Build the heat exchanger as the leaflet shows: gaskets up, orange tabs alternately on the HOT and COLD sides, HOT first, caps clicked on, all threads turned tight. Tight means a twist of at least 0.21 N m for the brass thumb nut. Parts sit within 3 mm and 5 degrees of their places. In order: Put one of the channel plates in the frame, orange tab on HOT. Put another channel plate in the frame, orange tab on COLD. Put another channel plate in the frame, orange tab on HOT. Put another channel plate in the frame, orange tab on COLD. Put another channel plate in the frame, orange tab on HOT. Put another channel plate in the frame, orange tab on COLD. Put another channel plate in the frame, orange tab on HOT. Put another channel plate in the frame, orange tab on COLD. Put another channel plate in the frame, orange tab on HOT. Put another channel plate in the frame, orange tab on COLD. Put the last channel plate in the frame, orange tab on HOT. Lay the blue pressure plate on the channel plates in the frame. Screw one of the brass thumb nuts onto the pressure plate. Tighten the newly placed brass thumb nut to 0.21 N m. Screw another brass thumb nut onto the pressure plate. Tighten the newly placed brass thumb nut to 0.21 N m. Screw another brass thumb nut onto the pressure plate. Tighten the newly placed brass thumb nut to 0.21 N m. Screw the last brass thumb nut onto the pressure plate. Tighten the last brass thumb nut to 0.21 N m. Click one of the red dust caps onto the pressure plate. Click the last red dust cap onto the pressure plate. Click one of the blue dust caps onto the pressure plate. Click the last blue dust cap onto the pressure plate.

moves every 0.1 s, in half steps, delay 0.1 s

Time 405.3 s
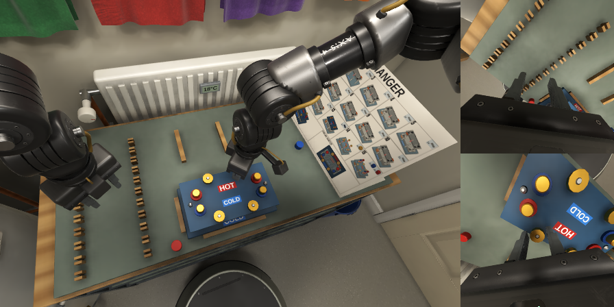C561 R524639313500600500466500406036e571531323 L447626290500600500559500581046e411518258

R500502500500382500500
R500500500500384500500e502502501
R500498500500384500500e502500501
R501500498500382500500
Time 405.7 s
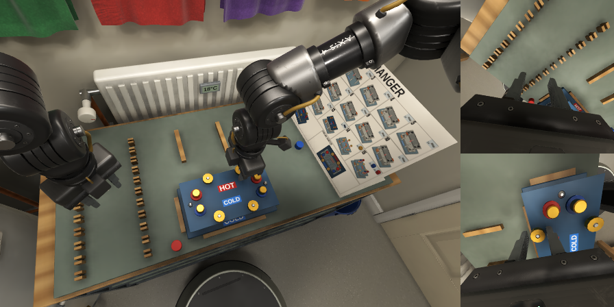C561 R524638313500600500543500410036e570530323 L448626290500600500559500581046e411518258

R500500500500382500500e502502501
R500498500500390500500
R500500500500428500500
R500500500500468500500
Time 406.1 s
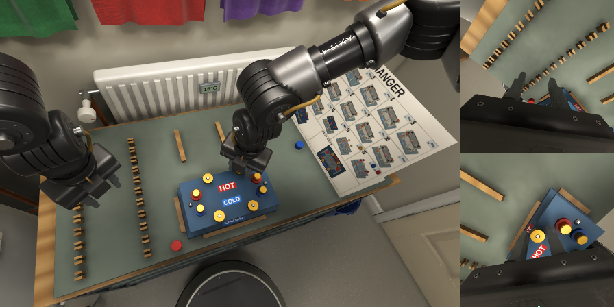C561 R524639313500600500593500463036e570530323 L448626290500600500559500581046e411518258

R500500500
R500500500500500500464
hold
hold
